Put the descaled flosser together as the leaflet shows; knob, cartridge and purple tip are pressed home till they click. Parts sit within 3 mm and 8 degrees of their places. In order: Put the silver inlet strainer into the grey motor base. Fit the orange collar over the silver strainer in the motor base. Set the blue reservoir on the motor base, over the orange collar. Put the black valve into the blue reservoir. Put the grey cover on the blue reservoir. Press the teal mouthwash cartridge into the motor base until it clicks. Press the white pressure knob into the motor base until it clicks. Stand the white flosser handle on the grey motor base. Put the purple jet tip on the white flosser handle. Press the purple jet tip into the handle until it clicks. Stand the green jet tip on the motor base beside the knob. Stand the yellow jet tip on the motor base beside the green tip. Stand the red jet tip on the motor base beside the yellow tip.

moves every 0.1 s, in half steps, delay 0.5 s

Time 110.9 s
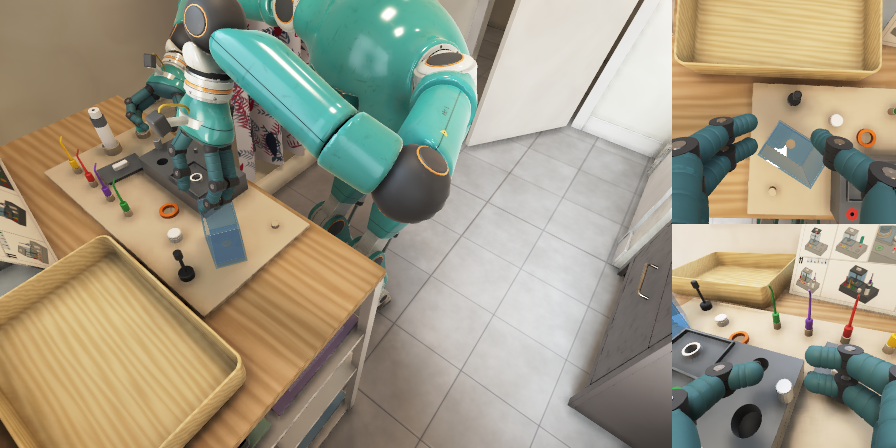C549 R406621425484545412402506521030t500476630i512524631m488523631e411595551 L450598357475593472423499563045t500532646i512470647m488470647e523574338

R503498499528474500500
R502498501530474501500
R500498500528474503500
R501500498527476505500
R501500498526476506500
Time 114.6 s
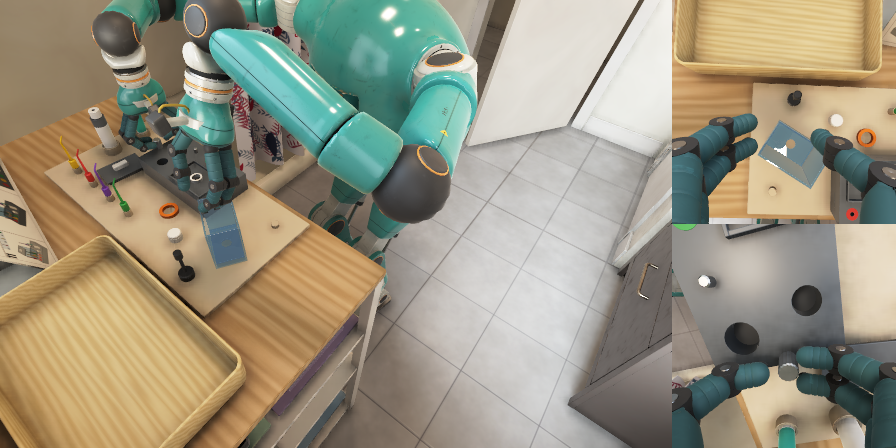C549 R407631426501600500425501434018t500481629i512517630m488517631e397585500 L450598357475593472423499563045t500532646i512470647m488470647e523574338

Rt500499499i500499499m500499499
Rt500501498i500499498m500498498
Rt500504497i500497497m500497497
hold
hold
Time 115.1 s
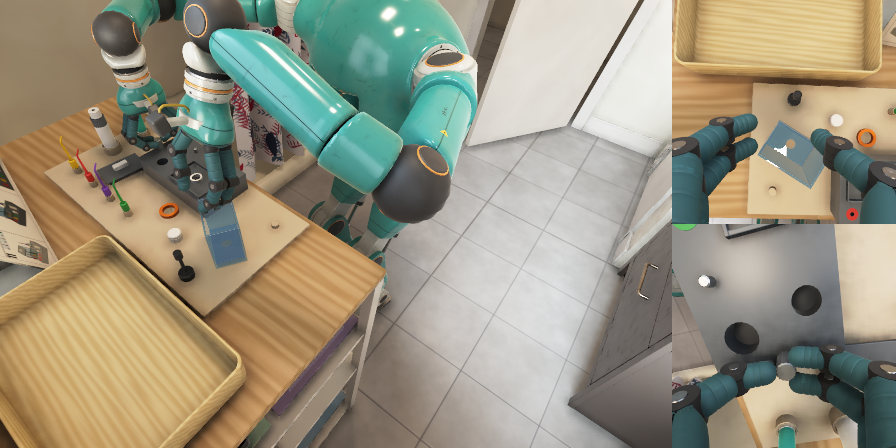C549 R407631426501600500425501434008t500486630i512511631m488510631e397585500 L450598357475593472423499563045t500532646i512470647m488470647e523574338

Rt500504499i500496499m500496499
R500496500499498502500
R504480498499492502500
R508462491500484500500i500495497
R520456477500474500500
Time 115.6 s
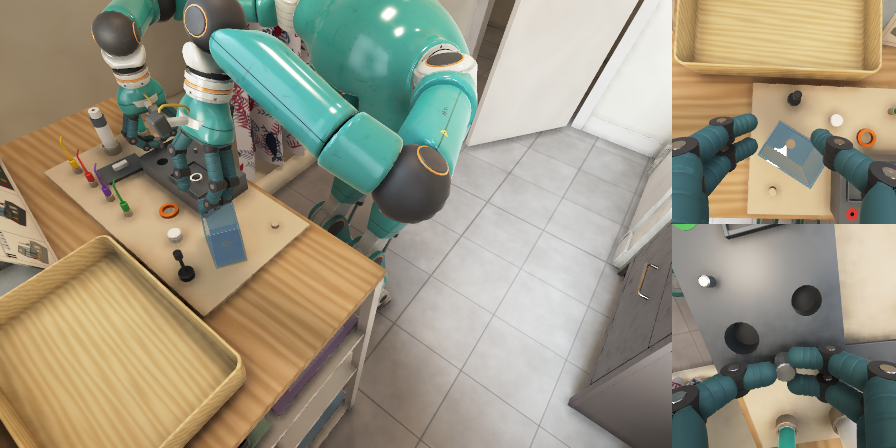C549 R407631426501600500425501434006t500486628i512511630m488510630e397585500 L450598357475593472423499563045t500532646i512470647m488470647e523574338

R530460465500464500500e507478457
R538468455500460500500e510466452
R542478453500462500500e513468447
R542486453500462500500e514484445
R543490451500462500500
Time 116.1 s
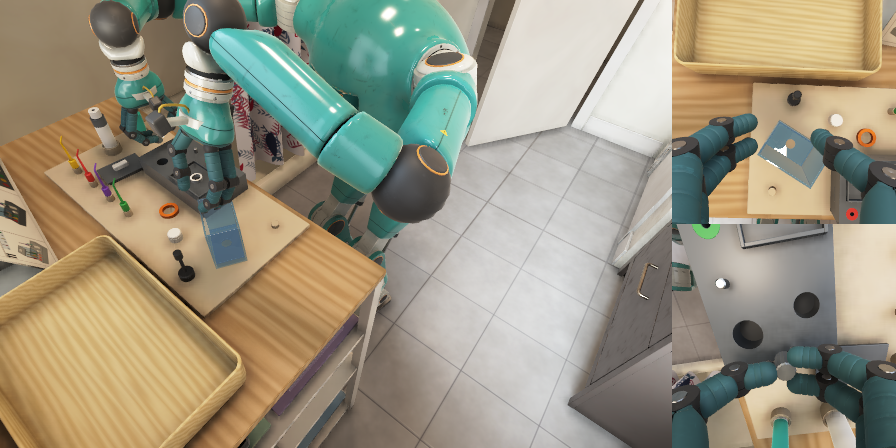C549 R409626424501600499431500428006t500487629i512510631m488509631e397583499 L450598357475593472423499563045t500532646i512470647m488470647e523574338

R543498451500462500500
R543504451500462500500
R542516453500462500500
R537524457498464499500
R525528470498470499500
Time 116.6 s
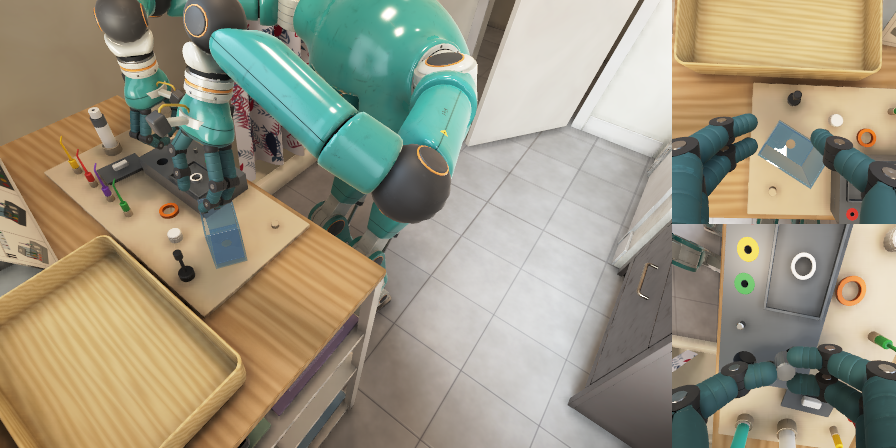C549 R421619411501600500465500406006t500487629i512510631m488509631e401576482 L450599357475593472423499563045t500532646i512470647m488470647e523574338

R511528486500480500500
R503518495500490500500
hold
hold
hold
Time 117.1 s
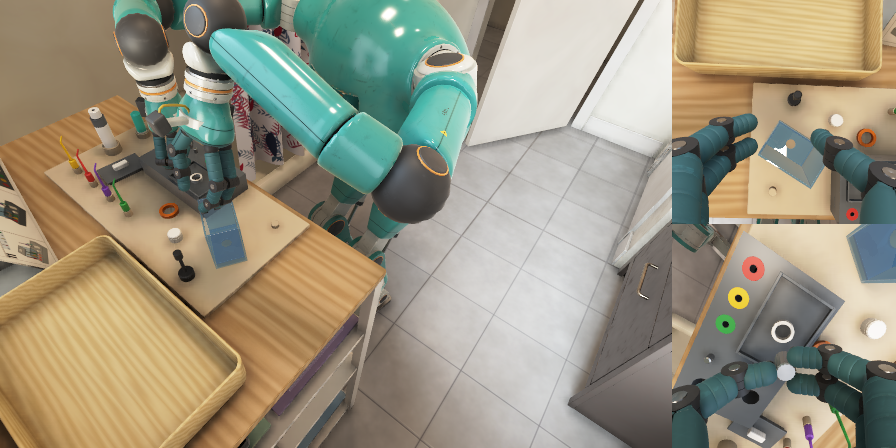C549 R431623399501600500498500400006t500487629i512510631m488509631e405579469 L450598357475593472423499563045t500532646i512470647m488470647e523574338

hold
R506506506493500500500
R510510511488500500500
R509510512488500500500
R507510509491500499500
R505510503496500500500
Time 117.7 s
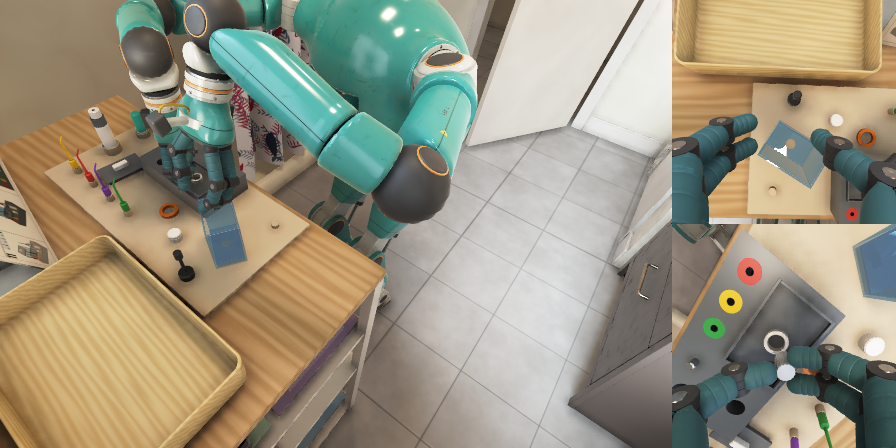C549 R431625399501600500502500400006t500487629i512510631m488509631e406581469 L450598357475593472423499563045t500532646i512470647m488470647e523574338

R502508501
R500510500
R500512500
R500512500
R500512500
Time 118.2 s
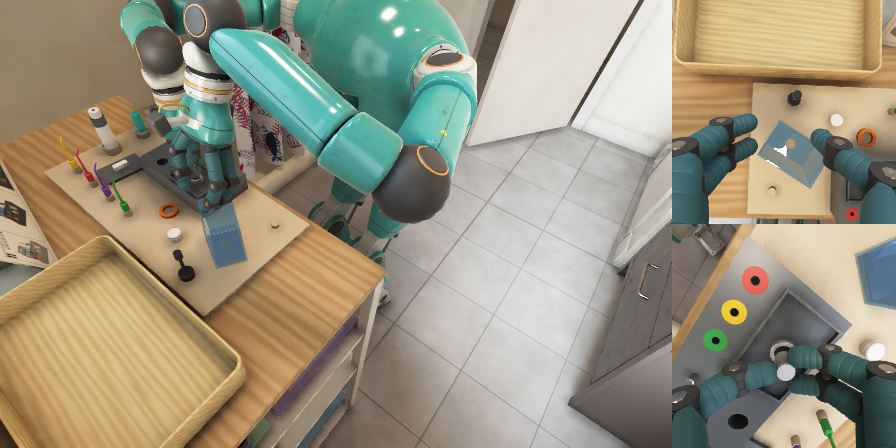C549 R433628401501600491502491400006t500487629i512510631m488509631e403583474 L450598357475593472423499563045t500532646i512470647m488470647e523574338

hold
hold
hold
Rt500502500i500497499m500498499
R500498500t500500499i500499500m500499500
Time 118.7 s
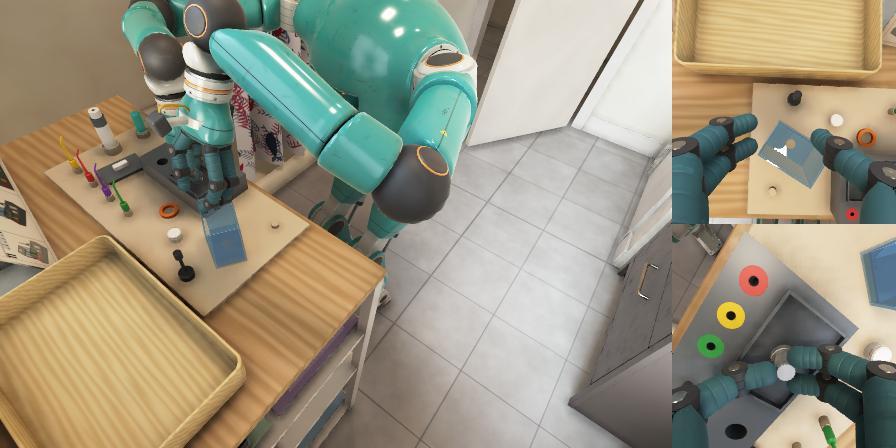C549 R433631401501600491502491400006t500487629i512510631m488509631e403585474 L450598357475593472423499563045t500532646i512470647m488470647e523574338

Rt500498500i500502500m500502500
Rt500497500i500503500m500503500
Rt500496500i500505500m500505500
Rt500492500i500509500m500511500
R500496500t500485501i500516499m500517499
R500492500t500487500i500515499m500516499
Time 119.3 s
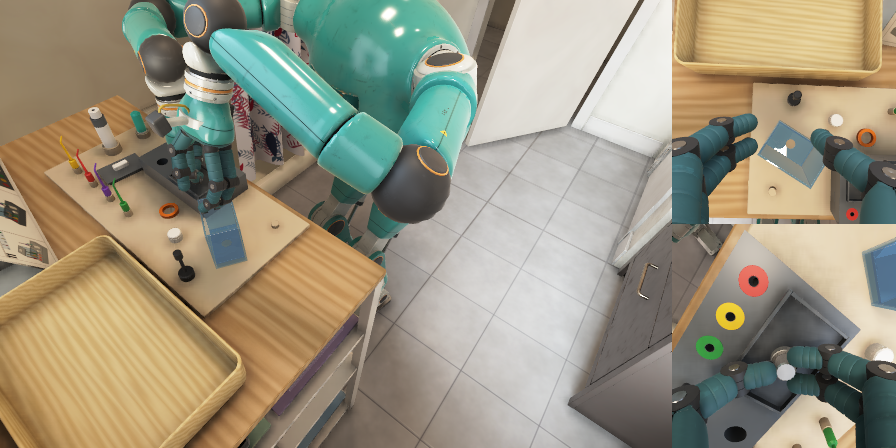C549 R433631401501600491503491400008t500485629i512511631m488510631e403585474 L450598357475593472423499563045t500532646i512470647m488470647e523574338

R500478500500494500500m500511500e502480497
R499464497502486501500i500505500
R492460493502476501500
R485466486503468499500
R477480480503464499500
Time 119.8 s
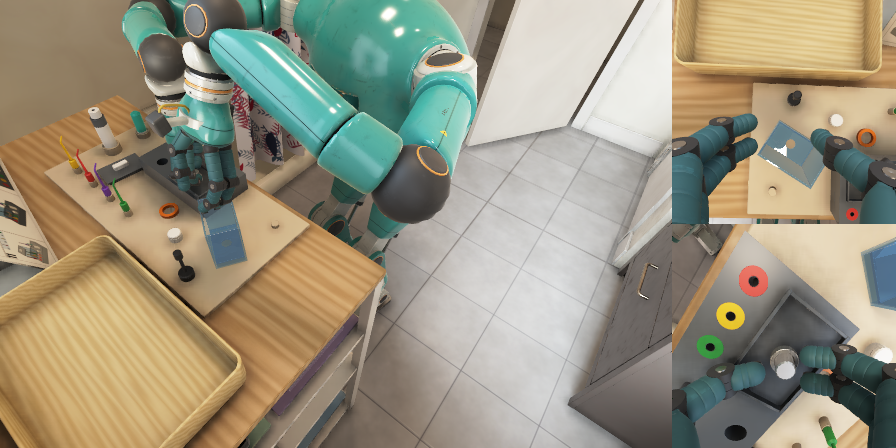C549 R433630401501600491503491400036t500472630i512525631m488525630e403584474 L450598357475593472423499563045t500532646i512470647m488470647e523574338

R472494472502462501500
R470508473503462502500
R473520475503464502500
R475528476503464502500
R477532480502464501500
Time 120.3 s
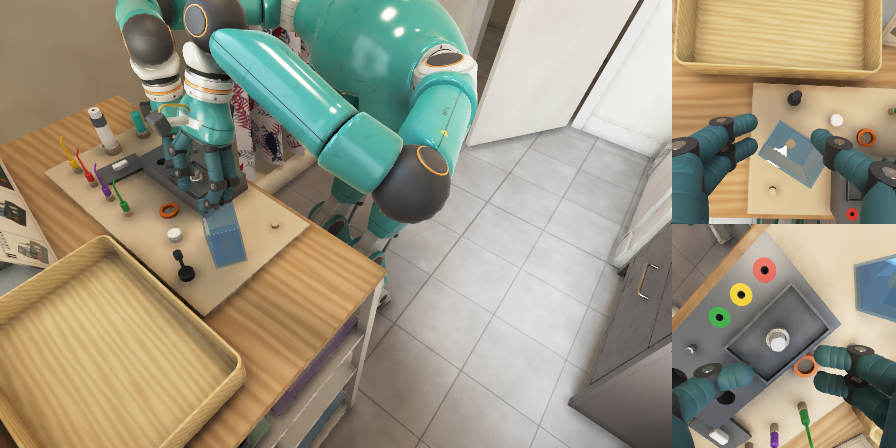C549 R431622399502600493523493403045t500468629i512530630m488530631e404580472 L450598357475593472423499563045t500532646i512470647m488470647e523574338

R481536482501462503500
R483538485502462504500
R488538488502464504500
R492540490501466503500
R494534494501472503500
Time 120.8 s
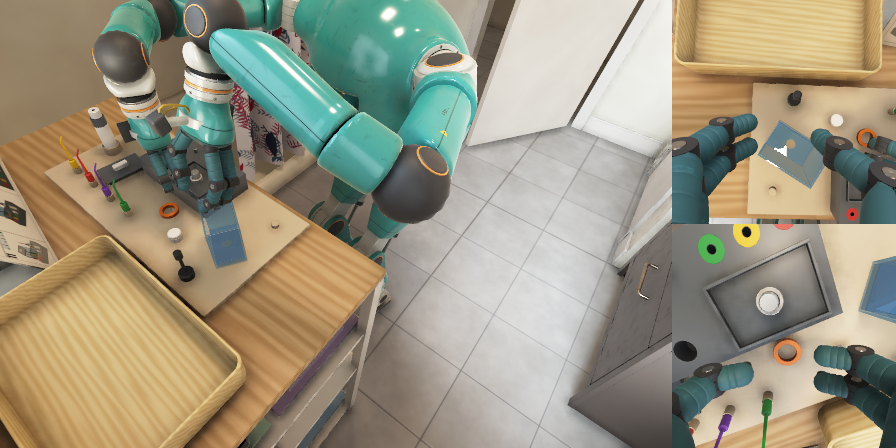C549 R423627391503600497558496418045t500468629i512530630m488530631e407582466 L450598357475593472423499563045t500532646i512470647m488470647e523574338

R498524499502480501500
R500512500500490500500
hold
hold
R498512499
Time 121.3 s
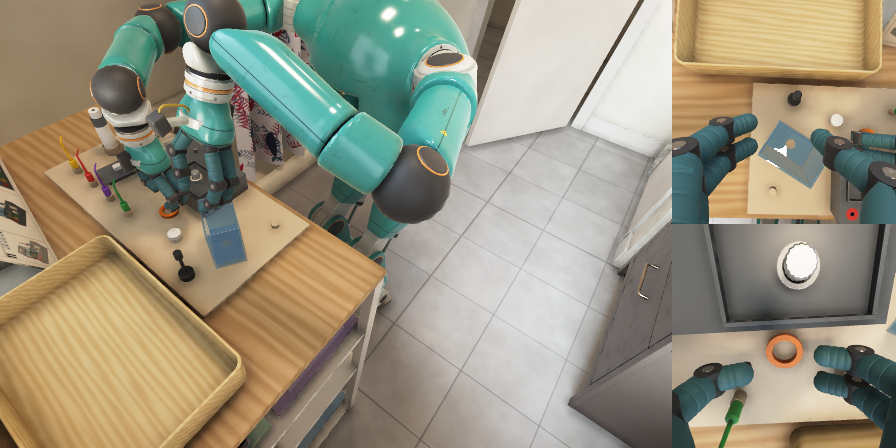C549 R420637388501600499579499439045t500468629i512530630m488530631e409586463 L450598357475593472423499563045t500532646i512470647m488470647e523574338

R498526499e501506498
R499528497
R499518497
R500514500502500501500
R500508500
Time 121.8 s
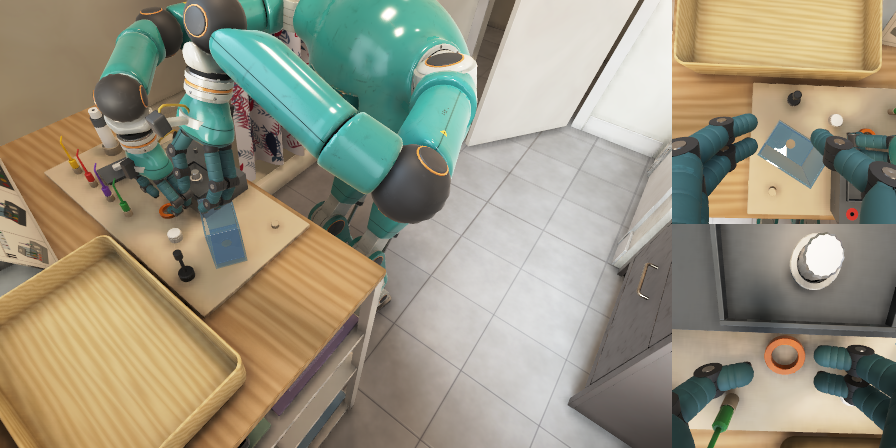C549 R420640388501600499583499445045t500468629i512530630m488530631e409588463 L450598357475593472423499563045t500532646i512470647m488470647e523574338

R500504500500500500500
hold
hold
hold
Rt500507500i500495500m500495500
